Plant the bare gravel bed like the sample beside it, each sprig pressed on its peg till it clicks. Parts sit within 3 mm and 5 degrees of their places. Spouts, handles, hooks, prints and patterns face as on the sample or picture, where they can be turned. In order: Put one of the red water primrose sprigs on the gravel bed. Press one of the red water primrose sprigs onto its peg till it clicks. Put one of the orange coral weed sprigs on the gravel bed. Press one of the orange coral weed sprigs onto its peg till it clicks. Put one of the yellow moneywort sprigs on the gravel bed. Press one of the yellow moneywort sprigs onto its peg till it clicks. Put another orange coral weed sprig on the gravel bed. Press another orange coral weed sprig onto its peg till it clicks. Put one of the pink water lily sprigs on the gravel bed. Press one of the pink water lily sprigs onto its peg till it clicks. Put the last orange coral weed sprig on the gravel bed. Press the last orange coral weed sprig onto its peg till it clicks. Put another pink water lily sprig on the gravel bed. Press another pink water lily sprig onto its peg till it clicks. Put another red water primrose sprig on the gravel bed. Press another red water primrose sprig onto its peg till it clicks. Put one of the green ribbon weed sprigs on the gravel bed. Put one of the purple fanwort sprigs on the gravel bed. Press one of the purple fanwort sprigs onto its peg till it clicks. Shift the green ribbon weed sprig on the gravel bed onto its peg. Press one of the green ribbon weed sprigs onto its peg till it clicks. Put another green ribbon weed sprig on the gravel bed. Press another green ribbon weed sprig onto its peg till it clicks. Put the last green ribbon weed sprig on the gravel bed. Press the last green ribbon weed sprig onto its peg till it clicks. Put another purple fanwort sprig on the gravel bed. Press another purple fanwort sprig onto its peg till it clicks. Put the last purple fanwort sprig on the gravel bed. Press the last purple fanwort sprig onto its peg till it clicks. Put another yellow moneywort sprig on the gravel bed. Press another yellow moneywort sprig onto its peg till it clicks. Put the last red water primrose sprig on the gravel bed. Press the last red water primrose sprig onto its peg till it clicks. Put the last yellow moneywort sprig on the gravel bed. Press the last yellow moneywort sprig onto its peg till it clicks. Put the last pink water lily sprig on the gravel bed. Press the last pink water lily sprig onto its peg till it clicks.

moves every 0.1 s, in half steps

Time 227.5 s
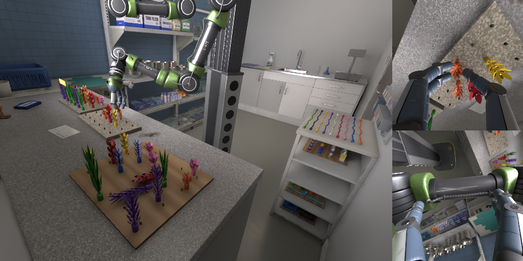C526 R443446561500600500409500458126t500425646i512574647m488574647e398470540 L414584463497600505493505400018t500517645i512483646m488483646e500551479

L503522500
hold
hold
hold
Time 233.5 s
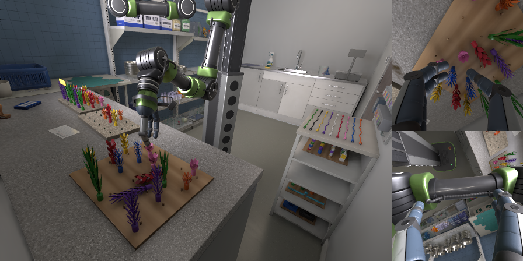C526 R443446561500600500409500458126t500425646i512574647m488574647e398470540 L473576375500600500492500400033t500526645i512476647m488475647e518553461

L526540466
L513536487
L507530496
L503518500
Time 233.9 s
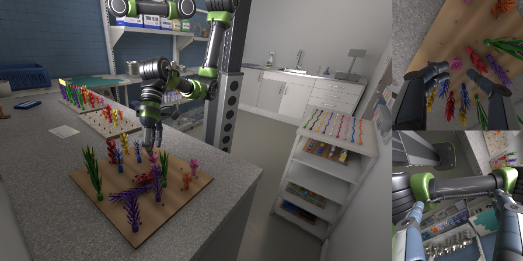C526 R443446561500600500409500458126t500425646i512574647m488574647e398470540 L475582372500600500492500400033t500526645i512476647m488475647e519553460

L501510502
hold
hold
hold
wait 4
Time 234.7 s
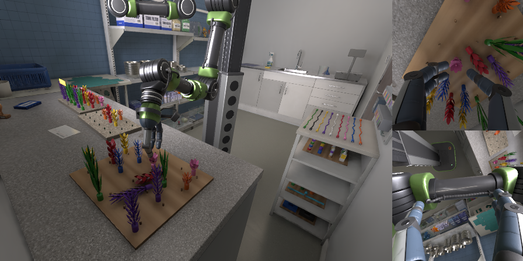C526 R443446561500600500409500458126t500425646i512574647m488574647e398470540 L475583372500600500492500400033t500526645i512476647m488475647e519553461

L500498503
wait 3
L500508503
L498520504
L498530504
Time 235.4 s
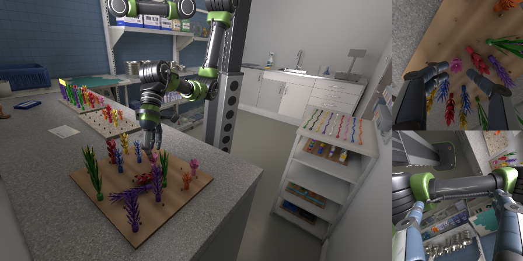C526 R443446561500600500409500458126t500425646i512574647m488574647e398470540 L475585372500600500492500400033t500526645i512476647m488475647e519554461

L500534503t500496500i500505500m500505500
L501528502t500495500i500506500m500506500
L501520502t500495500
L503512503t500495500i500506500m500506500
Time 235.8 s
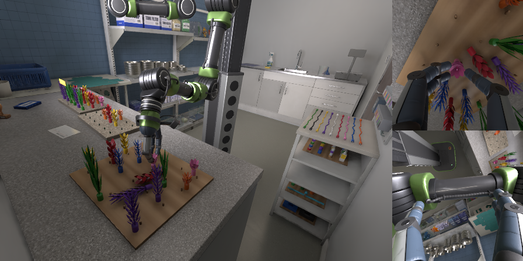C526 R443446561500600500409500458126t500425646i512574647m488574647e398470540 L475589372500600500493500400023t500521646i512480647m488480647e520554462

Lt500499500i500501500m500501500
L501502502t500497499i500503499m500503499
Lt500496498i500504498
Lt500494498i500506498m500505498
hold
L501500502
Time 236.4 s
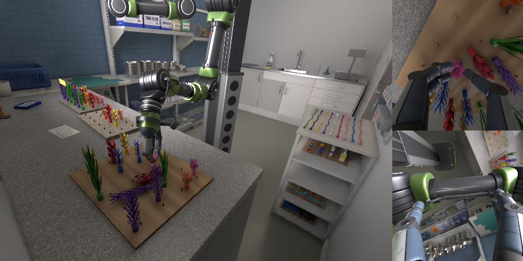C526 R443446561500600500409500458126t500425646i512574647m488574647e398470540 L475590372500600500492500400019t500519645i512482646m488483646e520554462

Lt500495499
L501498502
L501486502
L501472502t500496499m500503499
L501448502t500497499i500503499
